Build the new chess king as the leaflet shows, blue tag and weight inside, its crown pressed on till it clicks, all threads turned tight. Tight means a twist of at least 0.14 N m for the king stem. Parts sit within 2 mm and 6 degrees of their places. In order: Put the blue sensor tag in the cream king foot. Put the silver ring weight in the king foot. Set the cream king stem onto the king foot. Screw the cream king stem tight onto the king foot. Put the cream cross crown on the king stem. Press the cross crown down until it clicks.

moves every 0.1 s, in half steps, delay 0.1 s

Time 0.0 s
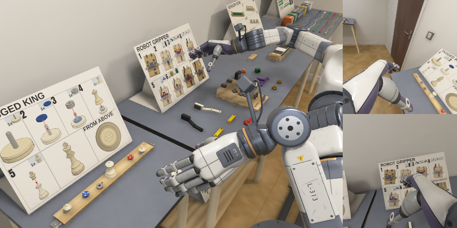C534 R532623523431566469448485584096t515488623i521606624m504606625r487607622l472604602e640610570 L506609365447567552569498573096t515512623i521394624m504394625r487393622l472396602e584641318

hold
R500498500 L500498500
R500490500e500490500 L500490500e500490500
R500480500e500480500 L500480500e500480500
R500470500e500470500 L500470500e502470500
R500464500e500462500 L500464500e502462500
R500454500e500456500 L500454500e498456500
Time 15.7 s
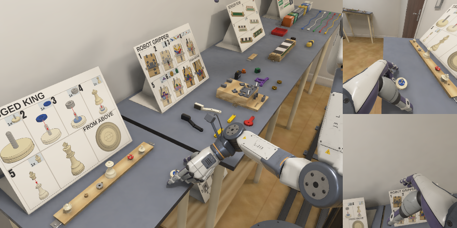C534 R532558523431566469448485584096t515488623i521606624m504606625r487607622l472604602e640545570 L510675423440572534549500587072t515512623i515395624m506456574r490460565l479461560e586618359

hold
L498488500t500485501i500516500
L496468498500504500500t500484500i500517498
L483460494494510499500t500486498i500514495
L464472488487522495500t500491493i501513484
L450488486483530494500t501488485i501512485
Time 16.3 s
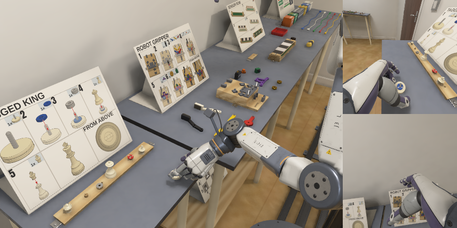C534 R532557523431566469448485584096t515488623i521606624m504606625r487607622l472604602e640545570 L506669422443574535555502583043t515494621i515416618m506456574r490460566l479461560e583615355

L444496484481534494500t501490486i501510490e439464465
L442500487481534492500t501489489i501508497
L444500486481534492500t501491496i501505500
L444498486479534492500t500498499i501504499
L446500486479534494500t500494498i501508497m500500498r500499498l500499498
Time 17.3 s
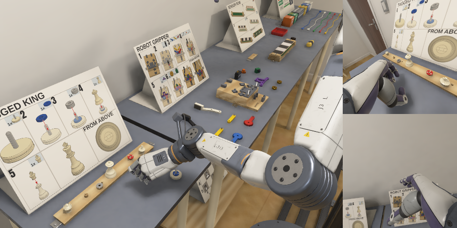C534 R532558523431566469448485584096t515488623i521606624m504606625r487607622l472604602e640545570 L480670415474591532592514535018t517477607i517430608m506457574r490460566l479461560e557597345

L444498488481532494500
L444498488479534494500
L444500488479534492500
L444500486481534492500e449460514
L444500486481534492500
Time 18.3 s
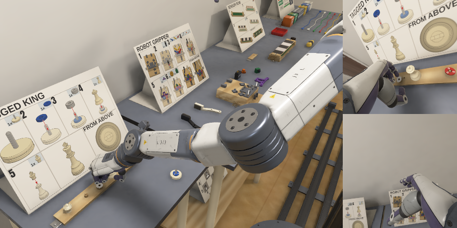C534 R532558523431566469448485584096t515488623i521606624m504606625r487607622l472604602e640545570 L453670408498600507597504476018t517477607i517430608m506457574r490460566l479461560e533581355

L465498494487522495500
L479500494492514497500
hold
L498500498498502500500
hold
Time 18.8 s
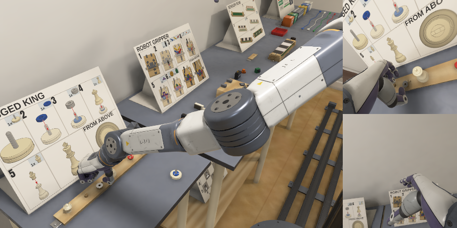C534 R532558523431566469448485584096t515488623i521606624m504606625r487607622l472604602e640545570 L448670407500600500594500465018t517477607i517430608m506457574r490460566l479461560e530579360

hold
L500516502
L502530502
L502538500
L500534498
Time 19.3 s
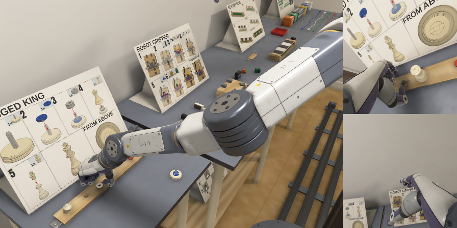C534 R532558523431566469448485584096t515488623i521606624m504606625r487607622l472604602e640545570 L448674407500600500594500465018t517477607i517430608m506457574r490460566l479461560e530581362

L500528500
L500522500
hold
hold
hold
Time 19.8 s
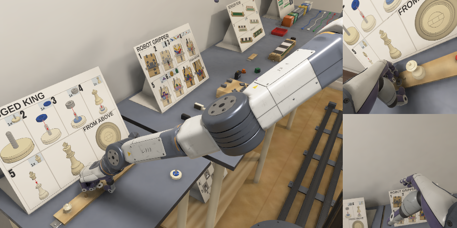C534 R532558523431566469448485584096t515488623i521606624m504606625r487607622l472604602e640545570 L448679407500600500594500465018t517477607i517430608m506457574r490460566l479461560e530584365

Lt501495500i501505500
hold
Li501505500
Lt500498500i500505500
Li500505500
Lt500498500i500505500
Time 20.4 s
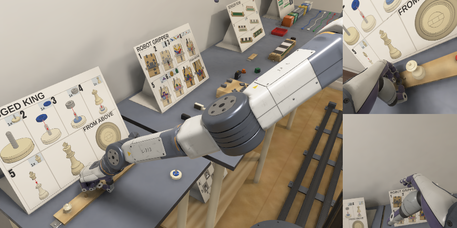C534 R532558523431566469448485584096t515488623i521606624m504606625r487607622l472604602e640545570 L448679407500600500594500465009t517471607i518437608m506457574r490460566l479461560e530584365

Lt500497500i500501500
Lt500499499i500502499
Lt500497498i501504497m500500498r500500498l500500498
Lt500495497i501507496m500500497r500500497
Lt501495498i501506497m500500497l501500497
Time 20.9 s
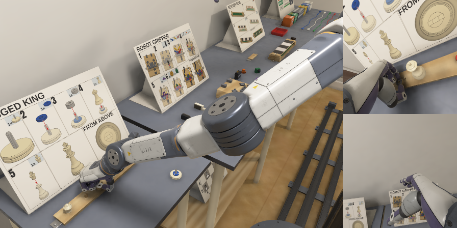C534 R532558523431566469448485584096t515488623i521606624m504606625r487607622l472604602e640545570 L448679407500600500594500465007t517470606i518439608m506457572r490460564l479461558e530584365

Lt501495498i502507497m500500497r500500497
Lm500500497r500500497l501499498
L500492500i501508497m500500497l500500498
L502484500m500500497r500500497l500500498
L504472500
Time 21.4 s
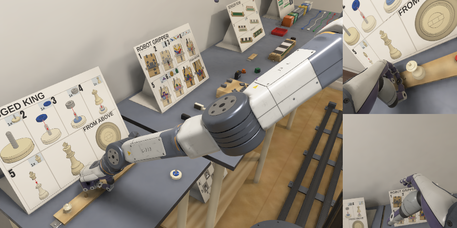C534 R532558523431566469448485584096t515488623i521606624m504606625r487607622l472604602e640545570 L448677407500600500594500465007t518469607i518439608m506456568r491460561l479460555e530583364

L512464503m500500497r500500497l500499498
L542462511
L575462521
L600472527m500499498r499499499l500499498
L610480529e528482444
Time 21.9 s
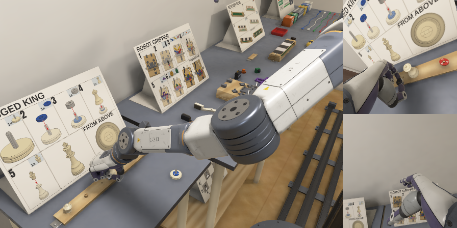C534 R532558523431566469448485584096t515488623i521606624m504606625r487607622l472604602e640545570 L461669411500600500594500465007t518469607i518439608m506456564r490460558l479459552e534578351

L614492531
L615498533t499495497m500499499r500499499
L615504533
L612506531
L612512531r500498499
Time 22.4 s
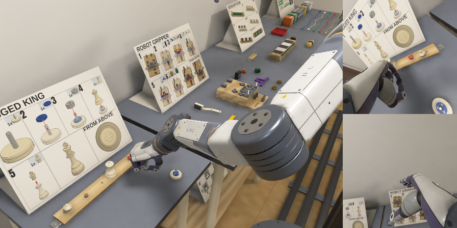C534 R532558523431566469448485584096t515488623i521606624m504606625r487607622l472604602e640545570 L489668418499600500594501465008t518469607i518439608m506455563r490459556l478458551e541578343

L606516530
L583518524
L560516517
L531510508
hold
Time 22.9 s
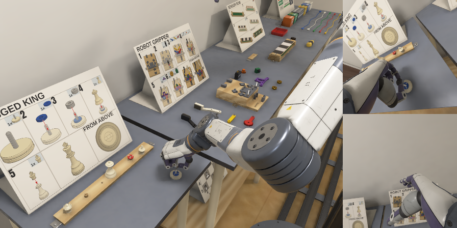C534 R532558523431566469448485584096t515488623i521606624m504606625r487607622l472604602e640545570 L508671424500600500594500465008t518469607i518439608m506455563r490457556l478458551e545583343

hold
hold
hold
L496502496e494494501
L493504493
L495504493
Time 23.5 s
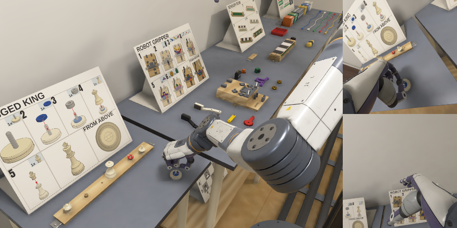C534 R532558523431566469448485584096t515488623i521606624m504606625r487607622l472604602e640545570 L507672423500600500594500465008t518469607i518439608m506455563r490457556l478458551e544582343

L498506496
L500506500
L500506502
L500506500
L500506500
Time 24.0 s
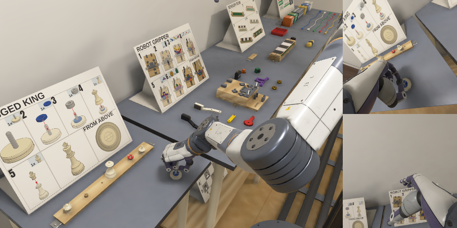C534 R532558523431566469448485584096t515488623i521606624m504606625r487607622l472604602e640545570 L507673423500600500594500465008t518469607i518439608m506455563r490457556l478458551e544583343

L500508500
L500510500
L500512500
L500512500
L500512500
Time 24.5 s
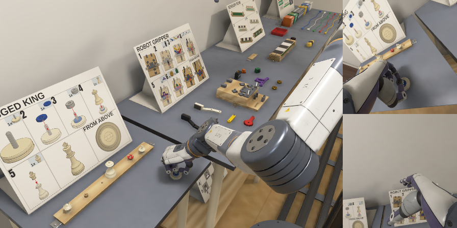C534 R532558523431566469448485584096t515488623i521606624m504606625r487607622l472604602e640545570 L507676423500600500594500465008t518469607i518439608m506455563r490457556l478458551e545584344

L500512500
L500508500
L500506500
hold
hold
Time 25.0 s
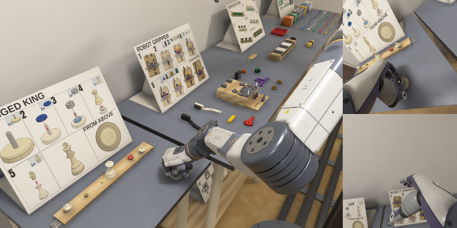C534 R532558523431566469448485584096t515488623i521606624m504606625r487607622l472604602e640545570 L507678423500600500594500465008t518469607i518439608m506455563r490457556l478458551e545586344

hold
Lt500498499i501504498
Lt500501500i500501500
Lt500502500i500498500
Lt500505501i500496500
Lt499509500i499489499m500501503r500501502l500501501
Li499491499m500501506r500503503l501503503
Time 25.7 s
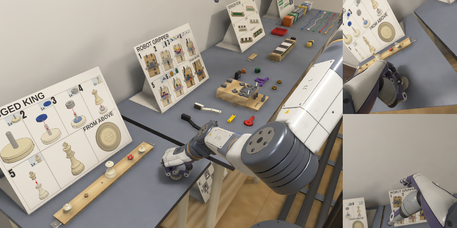C534 R532558523431566469448485584096t515488623i521606624m504606625r487607622l472604602e640545570 L507678423500600500594500465013t518473607i518435609m506455563r490457556l478458551e545586344

Lt499503499i499495499r500501505l500502505
Lm500500506r500501503l500501503
Lm500500505r500499505l500500502
L500496500m500501505r500501505l501500502
L500488500
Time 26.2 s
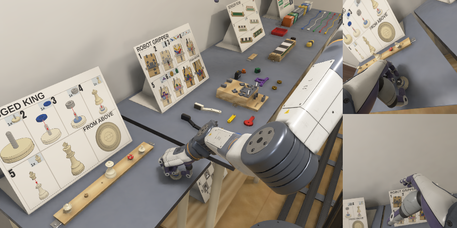C534 R532558523431566469448485584096t515488623i521606624m504606625r487607622l472604602e640545570 L507678423500600500594500465021t516478606i517428608m506456572r490459562l478461556e545586344

L500478500r500500502l500500502
L500468500r500500501l500500502
L500462502
L500468502l500500502
L500484500
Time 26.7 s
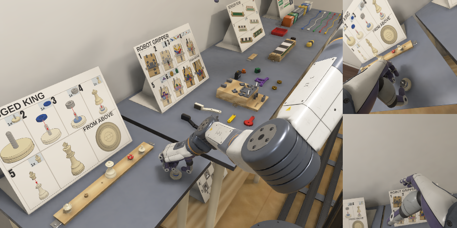C534 R532558523431566469448485584096t515488623i521606624m504606625r487607622l472604602e640545570 L507671423500600500594500465020t516478606i517428608m506457574r490460566l479461559e544582342

hold
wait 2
Lt501500501i500499502
Lt501505508i498492510
Lt501517516i498480516
Lt501527516i499473514
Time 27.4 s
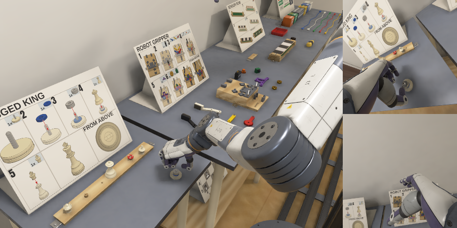C534 R532558523431566469448485584096t515488623i521606624m504606625r487607622l472604602e640545570 L507670423500600500594500465026t517481612i515423615m506457574r490460566l478461560e544581342

Lt498528508i501479506
Lt499517501i501491500
Lt498508499i501495499
Li500496499
hold
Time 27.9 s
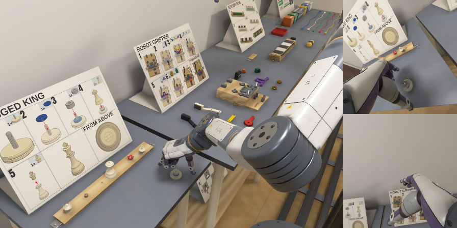C534 R532558523431566469448485584096t515488623i521606624m504606625r487607622l472604602e640545570 L507670423500600500594500465069t516512623i516398625m506457574r490460566l478461560e544581342

Lt499500500
hold
hold
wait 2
L494490499504494502500t500495501i499505501
L485480496510488503500t500485501i499516501
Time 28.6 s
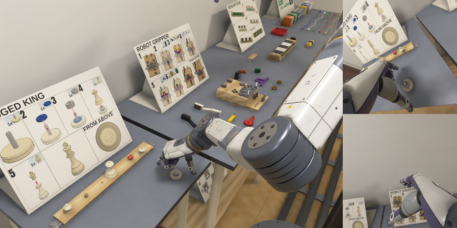C534 R532558523431566469448485584096t515488623i521606624m504606625r487607622l472604602e640545570 L507669423500600501594501466070t515511623i515396624m506457574r490460566l478461560e544581341

L475468493517480506500i500516501
L471462491521476508500i500513500
L469466490523472507500t500493500i500513500
L466472488523472507500i500513500
L465482490523470507500t500499498i500512500e505496493
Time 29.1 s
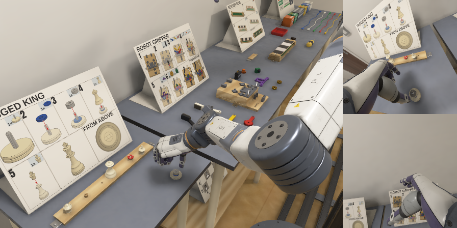C534 R532558523431566469448485584096t515488623i521606624m504606625r487607622l472604602e640545570 L499661421492598518599510487040t515494625i515421625m506457574r490460566l478461560e546578338

L465488490523470507500t500490500i500505500
L465492492525470507500t500488500i500505500
L467494490525472507500t500489500i500503500
L467496490523472507500t500499500i500501500
L467498490523470507500t500494499i501510498m500500499r500500499l501500499
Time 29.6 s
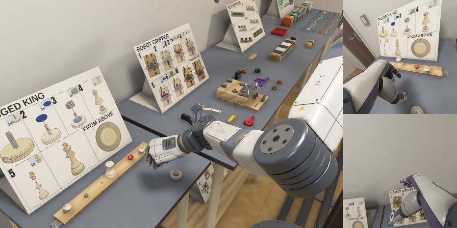C534 R532558523431566469448485584096t515488623i521606624m504606625r487607622l472604602e640545570 L490659419480592534598516515025t515483624i515428625m506457574r490460566l478461560e548580337

L467500492523470507500t500496500i500501500m500500501r499500500l501500500
L467502492523470507500t500495500
L467502492523470507500t500493499i500504499m500499500l500500499
L467504492525470507500t500499500i500498500m500499500l500499500
L467504492525472507500r501500500l500500501
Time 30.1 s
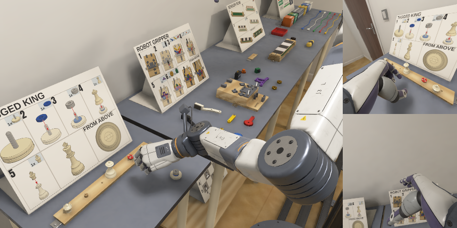C534 R532558523431566469448485584096t515488623i521606624m504606625r487607622l472604602e640545570 L481659417465582545589515542016t515475624i515433624m506456574r489460566l479461559e552587339

L467504490523472509500l500500501e510530517
L469506492523470507500
L467506494523470507500
L465508494523470507500e524548529
L467510494523472507500e532554534
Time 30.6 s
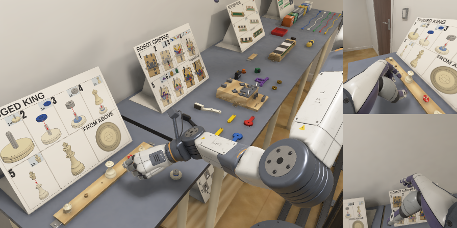C534 R532558523431566469448485584096t515488623i521606624m504606625r487607622l472604602e640545570 L472660416447569549575510566020t515478624i515429625m506456574r491460566l479461560e556596345

L469514494523472507500e539558542
L471514493521472508500e538556546
L477514495517478506500e529546541
L484510498513484505500e522534532
L490506499
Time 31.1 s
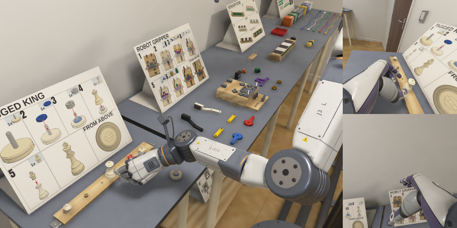C534 R532558523431566469448485584096t515488623i521606624m504606625r487607622l472604602e640545570 L465662414434558548560501580020t515478624i515429625m506456574r491460566l479461560e563608354

hold
hold
hold
L487508510e503514524
L472520519502498500500e503526546
L463528527e503532564
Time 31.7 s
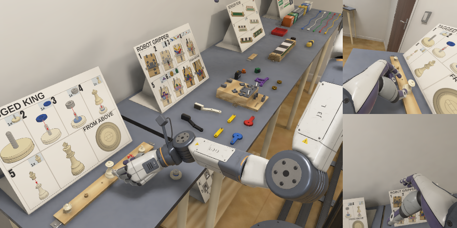C534 R532557522431566469448485584096t515488623i521606624m504606625r487607622l472604602e640545570 L463664415433557548558501581020t515478624i515429625m506456574r491460566l479461560e564611360

L463528527e500528564
L472526521e500522554
L483520512e500514538
L493510505e502508520
hold
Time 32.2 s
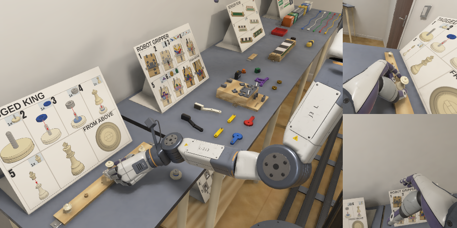C534 R532558523431566469448485584096t515488623i521606624m504606625r487607622l472604602e640545570 L456670420433557548558500581020t515478624i515429625m506456574r491460566l479461560e564616371

hold
hold
hold
Lt500495500i500504500
hold
Lt500495500
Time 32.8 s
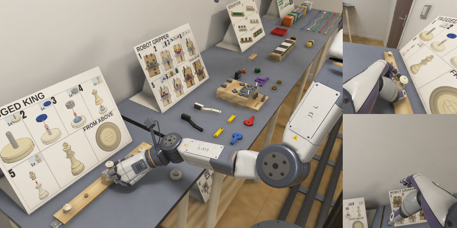C534 R532558523431566469448485584096t515488623i521606624m504606625r487607622l472604602e640545570 L456670420433557548558500582017t515475624i515430625m506456574r491460566l479461560e564616371

Lt500496500i500504500
Lt500496500
Lt500496500i500504500
Lt500496500i500504500
Lt500496500i500504500
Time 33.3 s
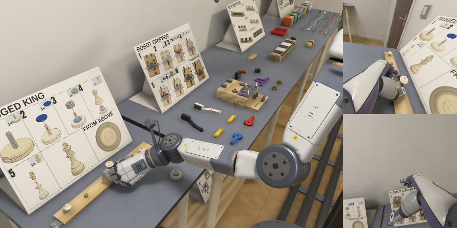C534 R532558523431566469448485584096t515488623i521606624m504606625r487607622l472604602e640545570 L456670420433557548558500582008t515469624i516436625m506456574r491460566l479461560e564616371

Lt500496500i500504500
Lt500496500i500504500
Lt500501500i500501500
Lt500494498i501506498m500501499l500500499
Lt501488496i502512496m500500497r500500497l501500497
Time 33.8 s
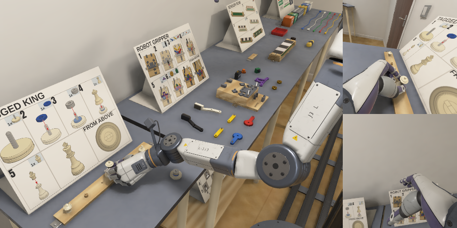C534 R532558523431566469448485584096t515488623i521606624m504606625r487607622l472604602e640545570 L456670420433557548558500582004t515466625i515439626m506456574r491460566l479461560e564616371

Lt502483494i503515494
Lm500500497r500500497l501500497
Lt501483494i502515494m500500497r499500497l501500497
L500496500m500500497
L500490500i502515495m500500497r500500497l500500498
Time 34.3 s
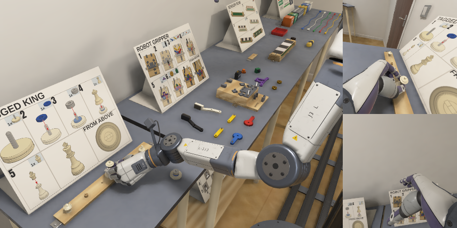C534 R532558523431566469448485584096t515488623i521606624m504606625r487607622l472604602e640545570 L456670420433557548558500582001t515464624i516441625m507456570r490460561l479461556e564616371

L500482498t502484494m500500497r500499497l500500498
L500474498
L518472498m500500497r500499498l500499498
L552478498
L582488496m500500497r500499498e553504457
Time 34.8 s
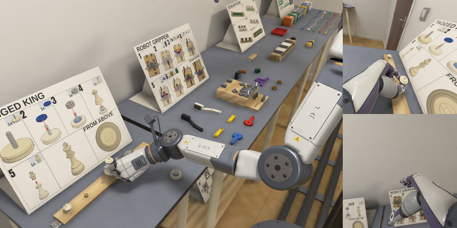C534 R532558523431566469448485584096t515488623i521606624m504606625r487607622l472604602e640545570 L458665420433557547558500582001t515464624i516440625m507456565r490459558l479460553e567616367

L600492496e563502454
L606494496t502485495m500499498r499499499l500499499e567500456
L608496495e570500460
L604498496e570498464
L602498498e569496470
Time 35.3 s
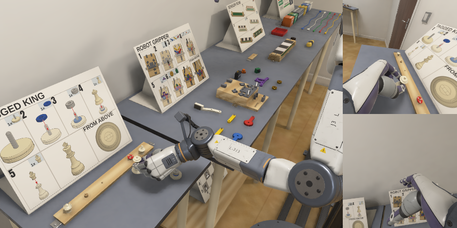C534 R532558523431566469448485584096t515488623i521606624m504606625r487607622l472604602e640545570 L483663419433557547558500582002t515464624i516441625m507455563r490458556l478459551e584616356

L588498498e557494475
L570498498e553498486
L542498499e542502497
hold
hold
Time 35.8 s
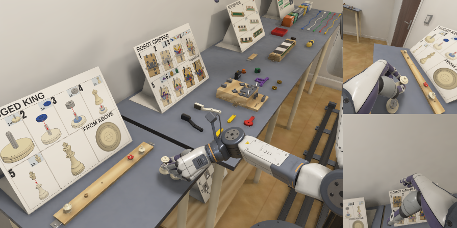C534 R532558523431566469448485584096t515488623i521606624m504606625r487607622l472604602e640545570 L500662418433557547558500582002t515464624i516441625m507455563r490458556l478459551e595616353

hold
hold
L517502508
L534504514
L543504519
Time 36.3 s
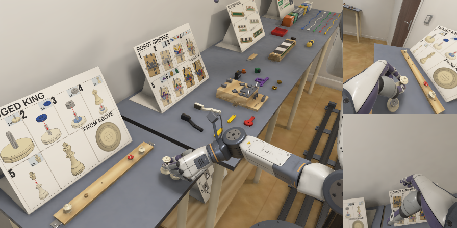C534 R532558522431566469448485584096t515488623i521606624m504606625r487607622l472604602e640545570 L503662419433557548558500581002t515464624i516441625m507455563r490458556l478459551e598616354

L538504518
L526508513
L509512505
L500514500
L498514500
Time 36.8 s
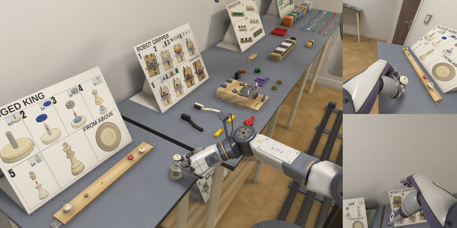C534 R532558523431566469448485584096t515488623i521606624m504606625r487607622l472604602e640545570 L509664422433557547558500582002t515464624i516441625m507455563r490458556l478459551e601617355

L500510500
hold
hold
hold
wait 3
L500502500
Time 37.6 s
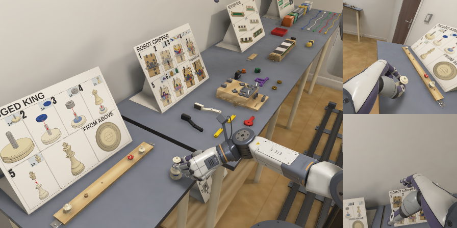C534 R532558523431566469448485584096t515488623i521606624m504606625r487607622l472604602e640545570 L509666422433557548558500582002t515464624i516441625m507455563r490458556l478459551e601617356

L500504500t503484494r500499499l500499499
L500506500
L500506500
L500506500
L500506500
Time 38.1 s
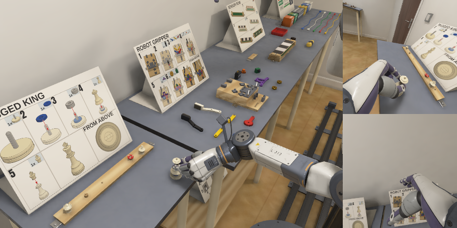C534 R532558523431566469448485584096t515488623i521606624m504606625r487607622l472604602e640545570 L509667422433557548558500582002t516464624i516441625m507455563r490457556l478458551e602617356

L500510500
L500508500
L500506500e494498499
L500504500
L500504500
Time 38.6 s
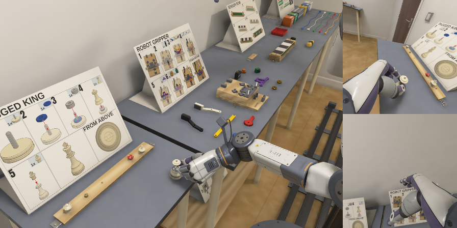C534 R532557523431566469448485584096t515488623i521606624m504606625r487607622l472604602e640545570 L509669422433557548558500582001t516464624i516441625m507455563r490457555l478458551e601617356

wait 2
L500500500
hold
Lt501487496i502511496m500500501
Lt500499501i501498501m499503512r500500501
Lt499518503i501478503m498497536r500502502l500501501
